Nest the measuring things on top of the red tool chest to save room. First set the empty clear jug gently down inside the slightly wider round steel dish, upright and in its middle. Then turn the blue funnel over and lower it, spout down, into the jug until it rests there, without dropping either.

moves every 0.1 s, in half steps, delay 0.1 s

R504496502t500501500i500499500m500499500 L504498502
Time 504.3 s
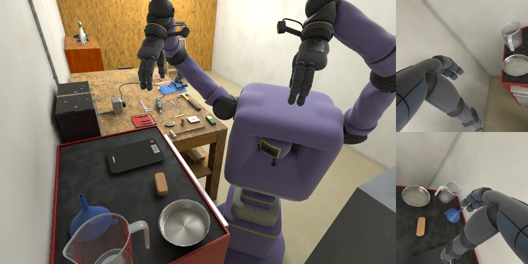C534 R467553398500600500472500404083t517489604i526592607m507592607e477552481 L559542366499600500529500596083t517511604i526408607m507408607e633535389

R503502495497498501500t500511501i500488500m500488500
R501510485490496502500
R496524467483494503500t500515501i500489500m500489500
R492538447476490504500t500512500i500489500m500489500
R489550430471486506500t500506501i500497500m500498500
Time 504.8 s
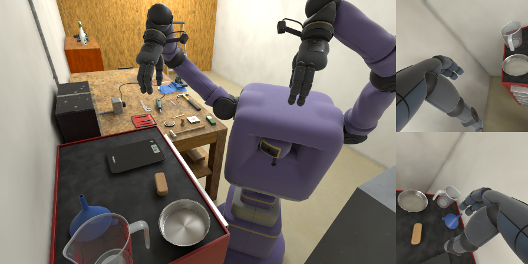C534 R466558390498599489477489403057t517505606i526577607m507577607e472557480 L559542366499600500529500596083t517511604i526408607m507408607e632535389

R486556418466486506500t501516499i500489499m500494499
R487560412468486507500t500503500i500498500m500499500
R486560409471488504500t501514498i500489498m500494499
R486560409476490504500t499495500i500499500m500499500
R484560408479492503500
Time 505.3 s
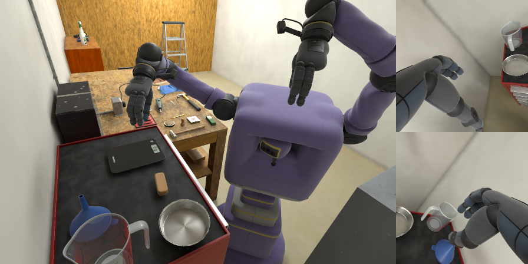C534 R461575366497593463489463408037t517517605i526569606m507569606e465568473 L559542366499600500529500596083t517511604i526408607m507408607e633535389

R485558406481494502500
R486556404486496502500
R486554404488498503500t500499500
R485556402490498502500
R486552409493500501500
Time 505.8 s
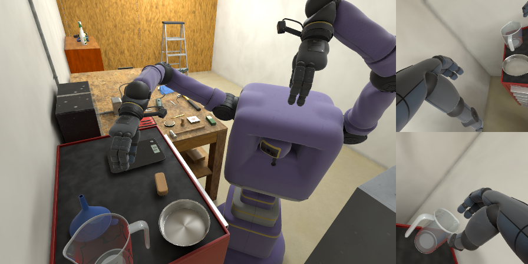C534 R457591340496588452493452413046t516510606i526571606m507571606e464566455 L559542366499600500529500596083t517511604i526408607m507408607e633535389

R487546416
R492534434497500501500
R497522456
R500510478
hold
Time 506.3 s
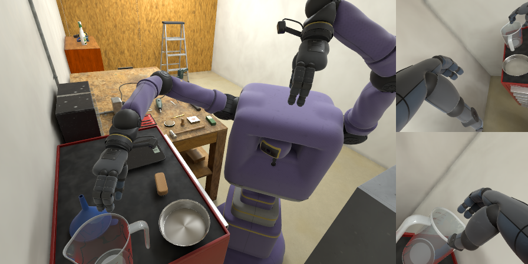C534 R454600324496587451493450413046t516510606i526571606m507571606e466570440 L559542366499600500529500596083t517511604i526408607m507408607e633535389

hold
hold
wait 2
R507494503
R507492503
hold
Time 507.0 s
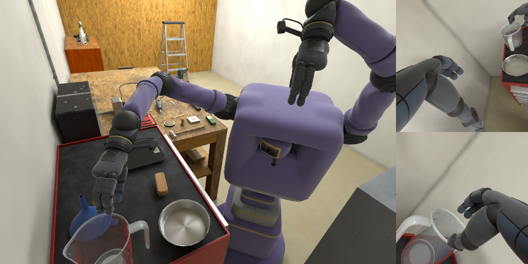C534 R454599324496587450493450414046t516510606i526571606m507571606e466569440 L559542366499600500529500596083t517511604i526408607m507408607e633535389

hold
hold
R503502504t500505500i500495500m500495500
R503508504
R501518503i500495500m500495500
R500526500t500504500i500495500m500495500
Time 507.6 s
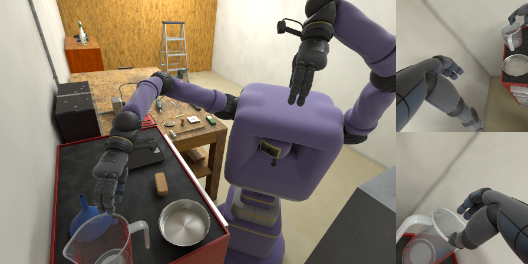C534 R454602324496587450493450414037t516514606i526567606m507567606e466570440 L559542366499600500529500596083t517511604i526408607m507408607e633535389

R497534501t500504500i500495500m500495500
R497538501t500504500i500495500m500495500
R497536501t500504500i500495500m500495500
R500530500t500504500i500495500m500495500
R500520500t500504500i500495500m500495500
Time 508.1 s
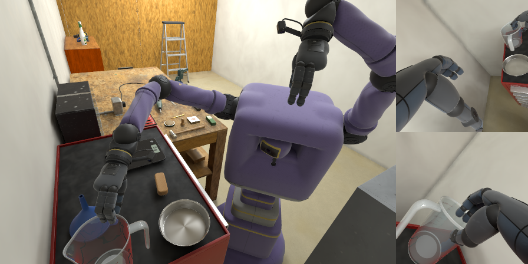C534 R452612324496587450493450413024t517519606i526559606m507559606e464574439 L559542366499600500529500596083t517511604i526408607m507408607e633535389

R502512501t500505500i500495500m500495500
Rt500505500i500495500m500495500
Rt500505500i500495500m500495500
Rt500505500i500495500m500495500
Rt500505500i500495500m500495500
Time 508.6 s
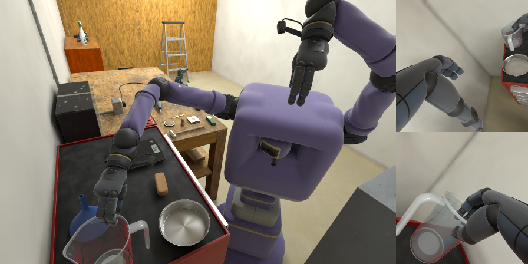C534 R452614324496587450493450413010t517526606i526551606m507551606e464575438 L559542366499600500529500596083t517511604i526408607m507408607e633535389

Rt500506500i500495500m500495500
Rt500501500i500495500m500495500
Rt500506498i500497498m500499499
Rt502518493i500491494m500496497
Rt503528486i500484490m500492495
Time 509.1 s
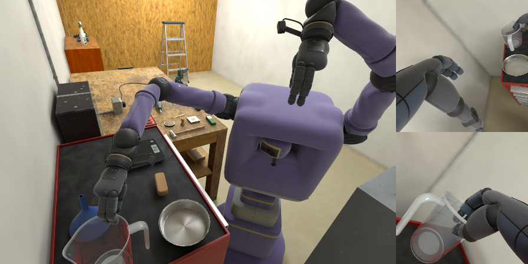C534 R452614324496587451493450413001t517531605i526547606m507547606e464575438 L559542366499600500529500596083t517511604i526408607m507408607e633535389

Rt504529485i500482489m500490495
Ri500481489
Rt504526487
hold
R505492504m500490495
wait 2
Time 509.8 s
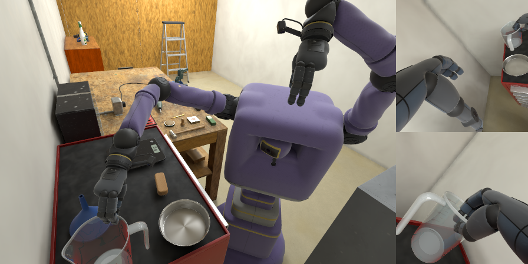C534 R452614324496587451493451413000t517533605i526546606m507546606e464575438 L559542366499600500529500596083t517511604i526408607m507408607e633535389

hold
R504486502
R505470503
R507448503
R510434507498498499500
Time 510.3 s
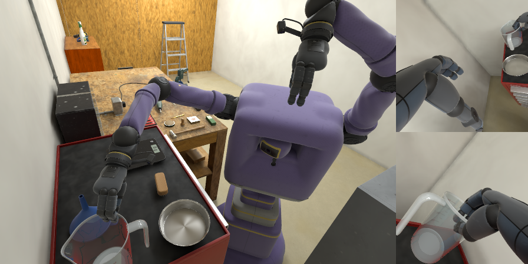C534 R452610324496587451493451413000t517533605i526546606m507546606e464573439 L558542366499600500529500596083t517511604i526408607m507408607e633535389

R522428515496496498500
R536434526495492497500
R554446539495484497500
R569462551495478496500
R577472557495474496500
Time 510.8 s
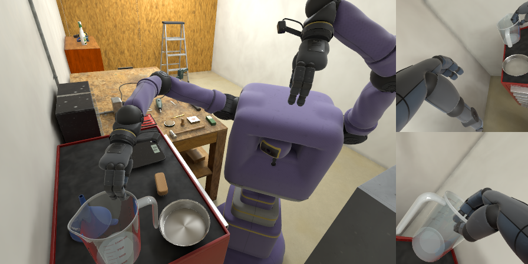C534 R461595330502585448500448415000t517533605i526546606m507546606e463572448 L559542366499600500529500596083t517511604i526408607m507408607e633535389

R580480561496472498500
R581488561499468502500
R581496561501466503500
R573508555503466504500
R563516548504470506500
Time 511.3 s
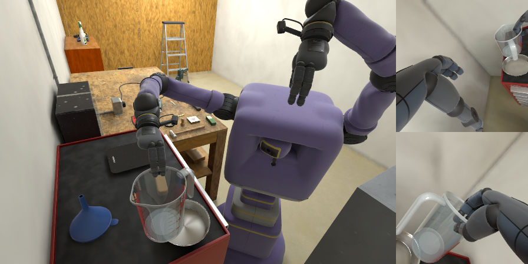C534 R482592345517585450523447418000t517533605i526546606m507546606e459579459 L559542366499600500529500596083t517511604i526408607m507408607e633535389

R547524536505476504500
R533528525503484504500
R517526515
R508518506500498500500
R504508502
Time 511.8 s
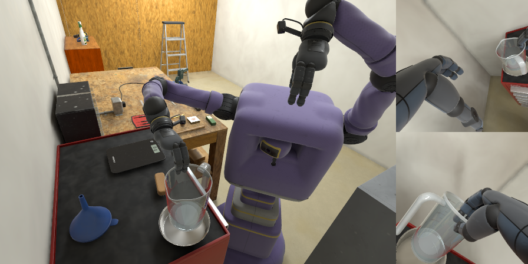C534 R490598352521587455537450422000t517533605i526546606m507546606e458582461 L559542366499600500529500596083t517511604i526408607m507408607e633535389

hold
hold
hold
hold
hold
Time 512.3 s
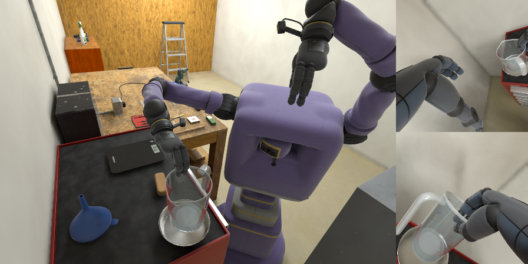C534 R490600352521587455537450422000t517533605i526546606m507546606e458583461 L559542366499600500529500596083t517511604i526408607m507408607e633535389

R501498503i500481488m500489494
hold
hold
hold
R504498502
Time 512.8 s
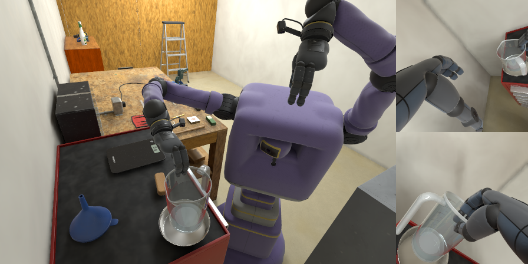C534 R490600352521587455537450422000t517533605i526546606m507546606e458583461 L559542366499600500529500596083t517511604i526408607m507408607e633535389

R502502501
R499506502498500499500
R499506502
R499506502
R499506502501500498500
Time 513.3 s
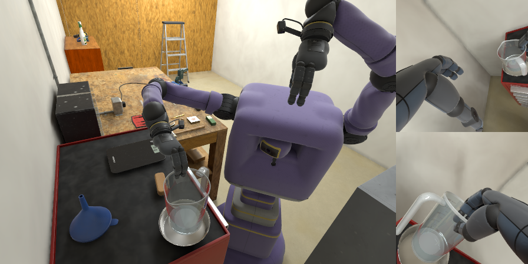C534 R489603352522586454537450422000t517533605i526546606m507546606e458584461 L559542366499600500529500596083t517511604i526408607m507408607e633535389

R499506502
R501506503
R501508503
R502508501
R502508501
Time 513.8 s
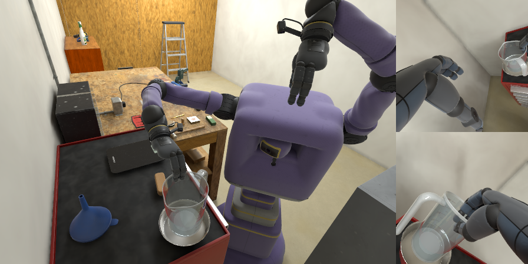C534 R489606352522587455536450421000t517533605i526546606m507546606e458585461 L559542366499600500529500596083t517511604i526408607m507408607e633535389

R504506502
R504506502498500499500
R504506502
R503508504
R503508504
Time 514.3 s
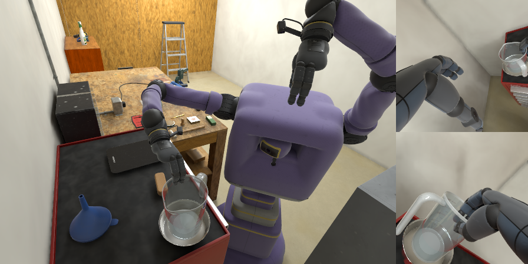C534 R489609352523586455536449422000t517533605i526546606m507546606e457586461 L559542366499600500529500596083t517511604i526408607m507408607e633535389

R504506502
R504506502
R504506502
R503506504
R504496502
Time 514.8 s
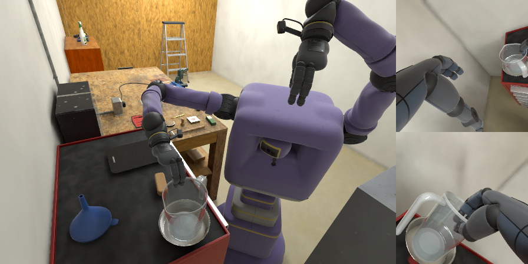C534 R489611352522586454536449422000t517533605i526546606m507546606e457587461 L559542366499600500529500596083t517511604i526408607m507408607e633535389

hold
hold
R503496504
hold
hold
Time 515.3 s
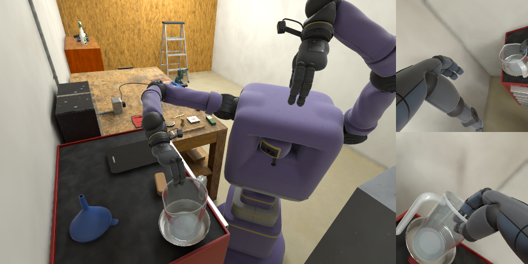C534 R488611352523586455536449422000t517533605i526546606m507546606e457587461 L559542366499600500529500596083t517511604i526408607m507408607e632535389

Rt503518493i500486492m500492496
R504494502t501506498i500496498m500498499
Rt500499500i500501500m500501500
R504492502t500497500i500504500m500504500
R504488502t500495500i500506500m500506500
R504480502t500482500i500519500m500515500
R499468502502502501500t500476500i500522500m500519500
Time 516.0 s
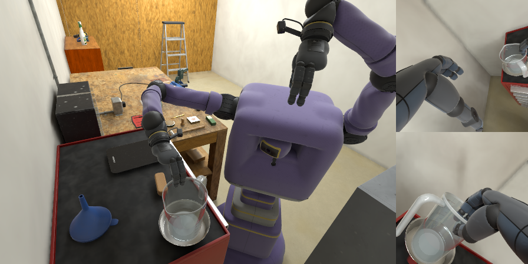C534 R489609352523586455536449422009t517527605i526552606m507552606e458586461 L559542366499600500529500596083t517511604i526408607m507408607e633535389

R491460500502506501500t500483500i500517500m500516500
R473460496504516500500t500492500m500509500
R452468493509526500500
R430486488512536499500
R414500485513544500500
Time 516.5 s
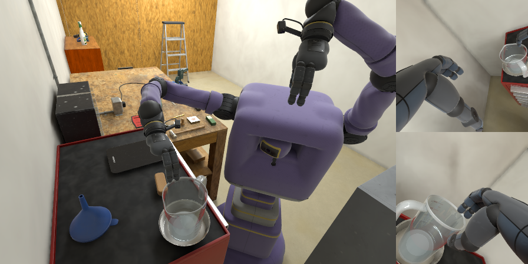C534 R480601350516588456524453415048t516508605i526572606m507572606e459581462 L559542366499600500529500596083t517511604i526408607m507408607e633535389

R409508482515550501500
R407508482515550501500
R406508483515550501500
R406510483516550499500
R407510482516550499500e517468451
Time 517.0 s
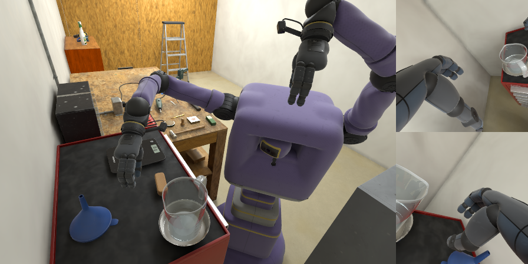C534 R457604346501593464488465407048t516508605i526572606m507572606e461574458 L559542366499600500529500596083t517511604i526408607m507408607e633535389

R407510482515550501500
R413510482513546500500
R427506485513540502500
R447506490510530503500
R468502493506518501500
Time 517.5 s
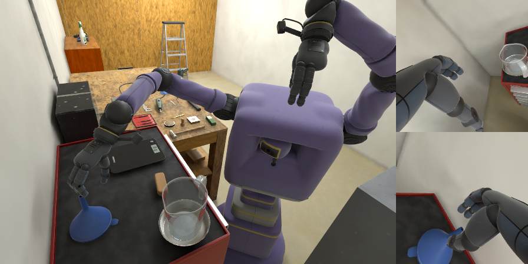C534 R430607342489598481447478418048t516508605i526572606m507572606e467567442 L559542366499600500529500596083t517511604i526408607m507408607e633535389

R486500498503510499500
hold
R504496502499500502500
hold
R504498502t500506500i500495500m500495500
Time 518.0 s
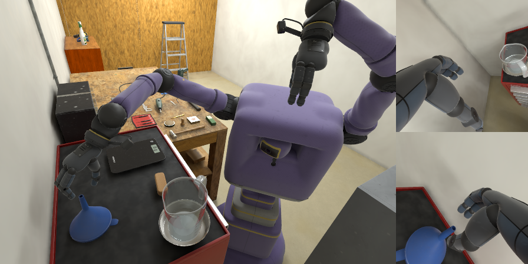C534 R427608341488598483442479421048t516508605i526572606m507572606e467566440 L559542366499600500529500596083t517511604i526408607m507408607e633535389

R504504502
R502514501t500506500i500495500m500495500
R500526500t500504500i500495500m500495500
R498536499t500504500i500495500m500495500
R498540499t500504500i500495500m500495500
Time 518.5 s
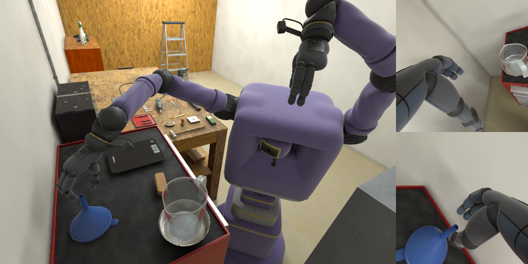C534 R427612341488598483442479421035t517515606i526565606m507565606e467568439 L559542366499600500529500596083t517511604i526408607m507408607e633535389

R498538499t500504500i500495500m500495500
R498528499t500504500i500495500m500495500
R500518500t500504500i500495500m500495500
Rt500504500i500495500m500495500
Rt500504500i500495500m500495500
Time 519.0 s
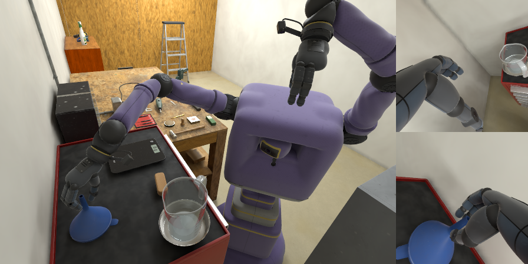C534 R425621340487598483442479421021t517520606i526557606m507557606e466571437 L559542366499600500529500596083t517511604i526408607m507408607e633535389

R503496504t500504500i500495500m500495500
Rt500504500i500495500m500495500
Rt500505500i500495500m500495500
Rt499500500i500495500m500501500
Ri500494500m500501500
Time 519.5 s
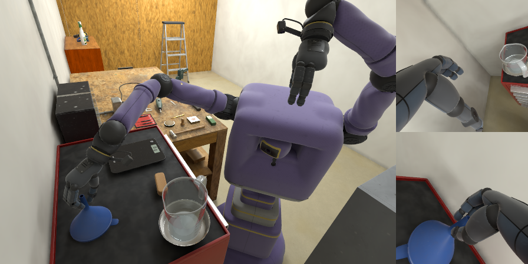C534 R425621340487598483442479421011t517524606i526551607m507551607e466571438 L559542366499600500529500596083t517511604i526408607m507408607e633535389

R504498502
Rt500501500
Rt500507499i500496498m500497499
Rt501518495i500489495m500494497
Rt503526490i500484491m500491495
R504494502t503528489i500482490m500490495 Lt500495501i500506500m500506500
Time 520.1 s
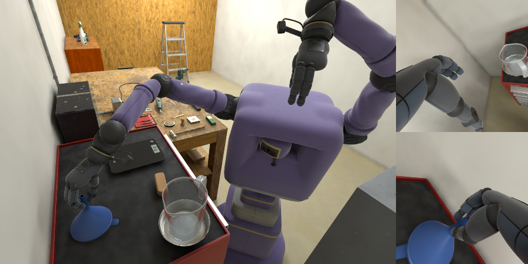C534 R425621340488598483442479421008t517526606i526549607m507549607e466571437 L559542366499600500529500596083t517511604i526408607m507408607e633535389

R505486504t501520493i500486493m500492497 L499500502503498504500t500489501i500512500m500512500
R508472506t499517494i500487494 L496504500505496509500t500489501i500512500m500512500
R511454510499502497500m500493497 L489506499506494514500t500487500i500512500m500512500
R517438515499504493500 L486510498510492520500t500488500i500512500m500512500
R524428523496506485500 L479514497512488526500t500496500i500503500m500501500
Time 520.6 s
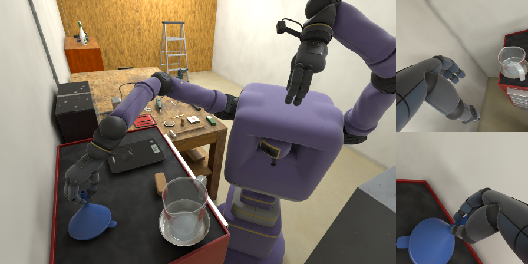C534 R427615341489598483441480422007t519526606i526549607m507549607e466568440 L556543365492600504525498597058t517496606i526423607m507423607e633536387

R533426529493510477500 L476516495513486528500t500485499i500510498m500506499
R542430533491514467500 L472518493516486532500t500496500i500503500m500502500
R547434536489518459500t498518494 L470520492517486535500t501485498i500511498m500506499
R551438536488520456500 L470520492517486535500t500502500i500501500m500500501
R553442537489520455500t498519493i500487493 L470520494517484535500t500504500m500500501
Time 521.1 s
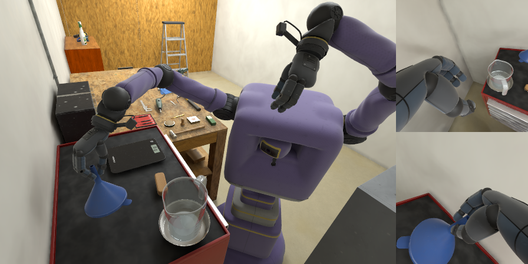C534 R437597349514596475428492431007t519526606i526549607m507549607e466564451 L547548363463592515515490598034t517482605i526432606m507432606e636540380

R554446535487518454500 L469520496517484535500m500498501
R555450533487518454500t498521492i500486493m500492497 L469520496517486533500
R557452530487518454500t498519493i500487493m500493497 L470522494517486533500
R559456529487518454500t497518493i500488494 L470522494517484535500
R559462529489516455500 L470522494517484535500
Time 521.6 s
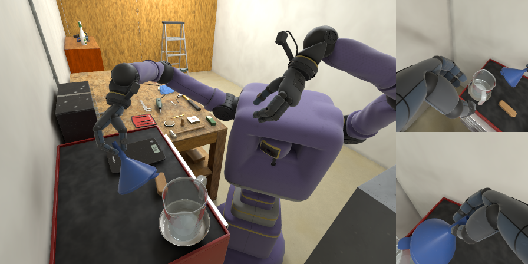C534 R452583356546578458419518444007t518526606i526548606m507549606e465566462 L537554362435573521506478597042t517488605i526431606m507431606e639545373

R560466527489514455500 L469522496517484535500
R562470523487514454500 L469522496517484535500e500512487
R565474522488516452500 L469520496517486535500
R566478521488514452500 L469520496516486532500
R566484516490512453500 L471520495515486529500
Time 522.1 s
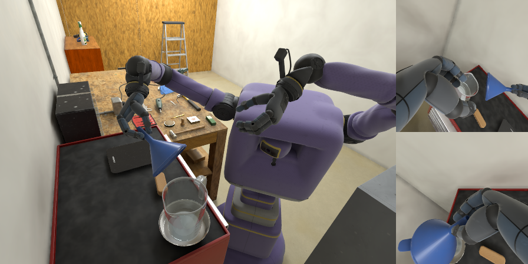C534 R469575362566547442425546452007t518526605i526548606m507549606e462572470 L527559360413545519502464593042t517488605i526431606m507431606e638548369

R563488513490512457500 L474518499514488527500
R555490511491510463500 L480514499511490523500
R542492509493508472500 L487510500509492518500
R528494507495504482500 L491506500506494512500
R516496503498502490500 L497502501504498506500
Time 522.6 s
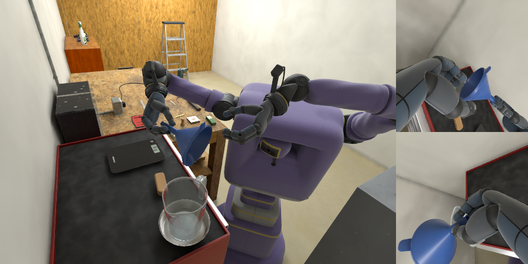C534 R481572364572520433439565454007t517526605i526548606m507549606e461578474 L520563359404525515502455589042t517488605i526431606m507431606e636551368

hold
hold
L504496502
Lt500494500i500505500m500505500
L499498502499500502500
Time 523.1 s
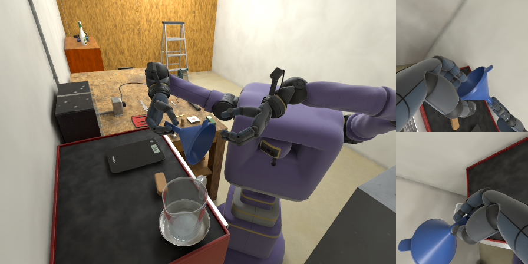C534 R483572364572517433441567454007t517526605i526548606m507549606e461579474 L520563359404523514502454589040t517488605i526432606m507432606e636551367

L495500502498500504500i500505500m500505500
L488504501499500506500t500496500i500505500m500505500
L481506502500500509500t500497500i500505500m500505500
L479508501498502508500t500497500i500505500m500505500
L481506502498502508500t500497500i500505500m500505500
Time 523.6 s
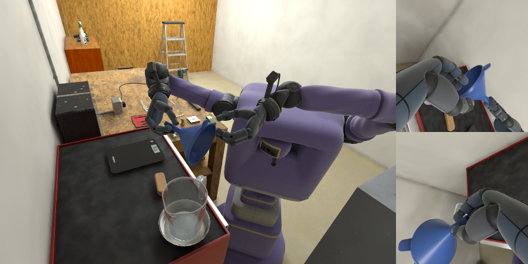C534 R483572364572517433441567454007t517526605i526548606m507549606e461579474 L516565359403518514505454589026t517481605i526440606m507440606e633553367

L488504503498502508500t500497500i500505500m500505500
L492502503t500496500i500505500m500505500
Li500505500m500505500
Lt499496500i500505500m500505500
Rt496518493 Lt499496500i500505500m500505500
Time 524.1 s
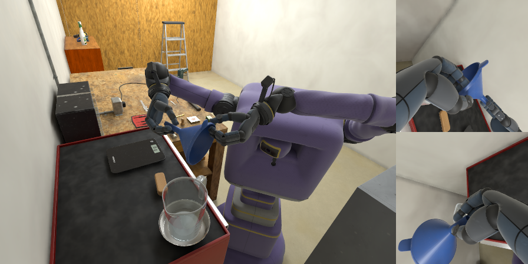C534 R483572364572517433441567454007t517526605i526548606m507549606e461579474 L512566359402514516508455589014t517477605i526447607m507447607e630555367

Lt500496500i500505500m500505500
Lt500496500i500505500m500505500
Lt500496500i500505500m500505500
Lt500496500
Lt500495498i500503498m500502499
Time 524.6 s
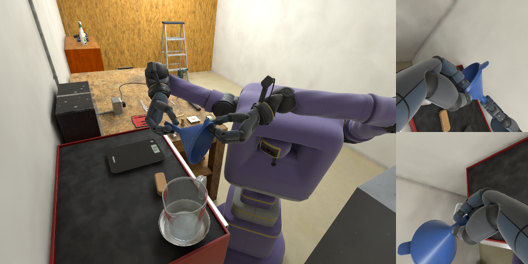C534 R483572364572517433441567454007t516526605i526548606m507549606e461579474 L513566359402514516508455589002t517472606i526454607m507454607e630555367

Lt502483494i500510494m500505497
Lt503473488i500517489m500509495
Lt504471486i500519488m500510494
Li500520488m500511495
Lt504472486
Lm500511494
L505496503
L507494503
L507494503
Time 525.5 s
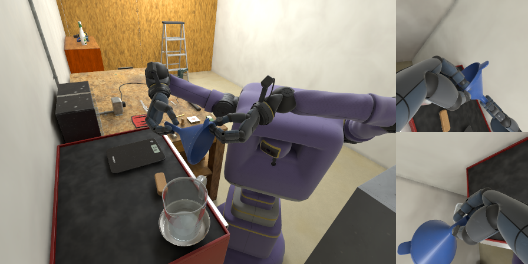C534 R483572364572517433441567454007t516526605i526548606m507548606e461579474 L513566359402514515508455589000t517469605i526455606m507455606e631555367

Rt499522492i500486493
Rt499524491i500485492m500492497
Rt500527489i500483490m500491495
Rt499519493i500488494m500494497
R500496504t500506498i500497498m500498499
Rt500499500i500502500m500502500
Rt500497500i500504500m500504500
R497496505t499496500i500507500m500507500
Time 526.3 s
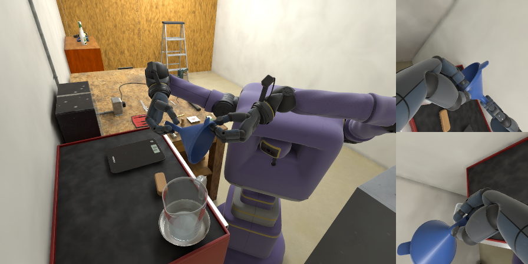C534 R483572364572517433442567454011t517523606i526550606m507550606e461579474 L513566359402514515507455589000t517469605i526455606m507455606e631554367

R493496510t500483499i500519500m500520500
R487494518t500471499i500529500m500530500 Le503496504
R473492529t501477500i500528500m500526501 L504496500492504498500
R459492538t500486500m500518500 L504496500483508494500
R451492541 L504496497475514488500
